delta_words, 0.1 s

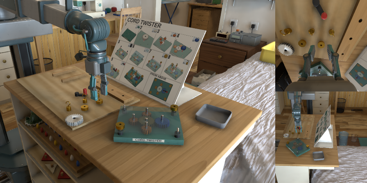R -131 380 744, 0 100 0, 57 0 82, 38. Base. Camera 430, 1 44 90, 100 -2 0

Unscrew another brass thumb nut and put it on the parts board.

R right 12 up 30 near 27 cw 24 B500500500
